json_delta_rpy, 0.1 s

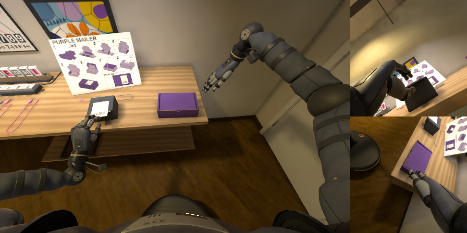R 613 -243 957, -3 -41 -91, 7 91 -41, 29, tips 55 104 74, 27 143 96, 5 153 102, -18 145 98, -40 123 85. L 468 351 877, 95 -4 -31, -31 1 -95, 26, tips 15 -26 124, 23 -67 126, 6 -67 126, -10 -40 66, -22 -39 60. Base. Head 0 52. Camera 125 0 1360, 62 0 -79, 0 -100 0

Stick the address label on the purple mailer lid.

{"left": {"position": {"x": 7.4, "y": 1.6, "z": -0.1}}}
